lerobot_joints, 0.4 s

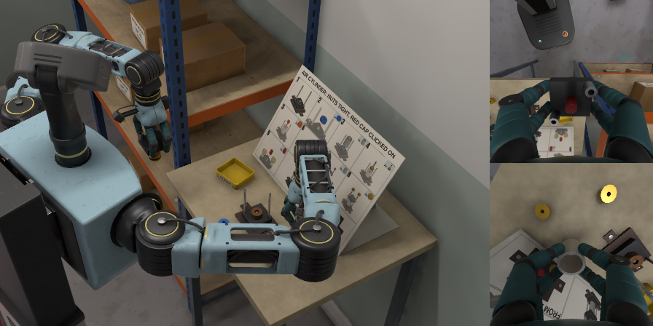R joints 87 51 -95 97 87 -83 -74, 492 -230 68, -1 0 -100, -51 86 1, 18, tips 19 -17 130, 19 17 131, -19 18 130, -19 -17 131. L joints 92 50 -77 133 101 -99 -21, 330 133 195, 0 0 -100, 25 97 0, 52, tips 19 33 131, 19 -35 131, -19 -35 131, -19 34 131. Torso joints 658. Base. Camera -340 -859 1255, 51 51 -69, 71 -70 1
{"right_j1.pos": 86.7, "right_j2.pos": 50.8, "right_j3.pos": -95.4, "right_j4.pos": 97.3, "right_j5.pos": 87.2, "right_j6.pos": -82.6, "right_j7.pos": -73.6, "right_grip.pos": 16, "right_thumb_x.pos": 19.1, "right_thumb_y.pos": -16.8, "right_thumb_z.pos": 130.2, "right_index_x.pos": 18.6, "right_index_y.pos": 17.2, "right_index_z.pos": 130.7, "right_middle_x.pos": -18.6, "right_middle_y.pos": 17.7, "right_middle_z.pos": 130.2, "right_ring_x.pos": -18.6, "right_ring_y.pos": -17.5, "right_ring_z.pos": 130.7, "left_j1.pos": 92.2, "left_j2.pos": 50.0, "left_j3.pos": -77.2, "left_j4.pos": 132.8, "left_j5.pos": 101.0, "left_j6.pos": -99.5, "left_j7.pos": -20.8, "left_grip.pos": 47, "left_thumb_x.pos": 18.6, "left_thumb_y.pos": 33.4, "left_thumb_z.pos": 130.7, "left_index_x.pos": 18.6, "left_index_y.pos": -34.9, "left_index_z.pos": 131.2, "left_middle_x.pos": -18.6, "left_middle_y.pos": -34.5, "left_middle_z.pos": 131.2, "left_ring_x.pos": -18.6, "left_ring_y.pos": 33.9, "left_ring_z.pos": 131.2, "t1.pos": 658.0, "forward.pos": 0.0, "left.pos": 0.0, "turn_left.pos": 0.0}

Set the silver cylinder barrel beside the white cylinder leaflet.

{"right_j1.pos": 84.3, "right_j2.pos": 50.3, "right_j3.pos": -96.3, "right_j4.pos": 96.6, "right_j5.pos": 85.1, "right_j6.pos": -79.8, "right_j7.pos": -73.5, "right_grip.pos": 3, "right_thumb_x.pos": 18.9, "right_thumb_y.pos": -13.5, "right_thumb_z.pos": 129.1, "right_index_x.pos": 18.6, "right_index_y.pos": 7.8, "right_index_z.pos": 127.4, "right_middle_x.pos": -18.6, "right_middle_y.pos": 10.9, "right_middle_z.pos": 128.0, "right_ring_x.pos": -18.6, "right_ring_y.pos": -7.7, "right_ring_z.pos": 127.3, "left_j1.pos": 92.3, "left_j2.pos": 49.9, "left_j3.pos": -77.2, "left_j4.pos": 132.7, "left_j5.pos": 101.1, "left_j6.pos": -99.6, "left_j7.pos": -20.8, "left_grip.pos": 33, "left_thumb_x.pos": 18.6, "left_thumb_y.pos": 17.6, "left_thumb_z.pos": 127.9, "left_index_x.pos": 18.6, "left_index_y.pos": -9.8, "left_index_z.pos": 125.3, "left_middle_x.pos": -18.6, "left_middle_y.pos": -9.4, "left_middle_z.pos": 125.2, "left_ring_x.pos": -18.6, "left_ring_y.pos": 10.0, "left_ring_z.pos": 125.4, "t1.pos": 658.3, "forward.pos": 0.0, "left.pos": 0.1, "turn_left.pos": 0.0}
